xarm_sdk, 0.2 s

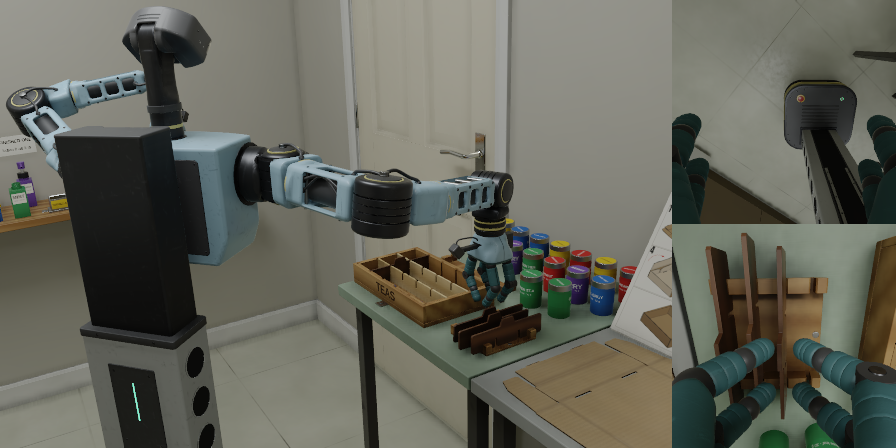R 207 -593 85, 1 1 -100, 66 75 1, 12, tips 19 -14 131, 19 14 131, -19 14 131, -19 -14 131. L 346 222 293, 0 0 -100, 0 -100 0, 112, tips 19 66 131, 19 -66 131, -19 -66 131, -19 66 131. Base. Camera -1005 -790 649, 87 37 -31, 37 -93 -7
right.set_servo_cartesian([206.5, -593.4, 84.6, 179.5, 0.1, 139.0])
right.set_gripper_position(94)
right.move_thumb(18.8, -14.3, 131.2)
right.move_index(18.6, 14.3, 130.8)
right.move_middle(-18.6, 14.0, 130.9)
right.move_ring(-18.6, -14.1, 130.9)
left.set_servo_cartesian([345.7, 221.6, 292.9, -180.0, 0.1, 0.0])
left.set_gripper_position(850)
left.move_thumb(18.6, 66.1, 131.0)
left.move_index(18.6, -66.1, 131.0)
left.move_middle(-18.6, -66.1, 131.0)
left.move_ring(-18.6, 66.1, 131.0)
base.move(0.0, 0.0, 0.0)

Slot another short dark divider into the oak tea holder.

right.set_servo_cartesian([206.6, -594.1, 78.8, 179.6, 0.0, 139.2])
right.set_gripper_position(96)
right.move_thumb(18.8, -14.7, 131.3)
right.move_index(18.6, 14.9, 131.0)
right.move_middle(-18.6, 14.5, 131.0)
right.move_ring(-18.6, -13.6, 131.0)
left.set_servo_cartesian([345.4, 221.4, 293.0, -180.0, 0.1, 0.0])
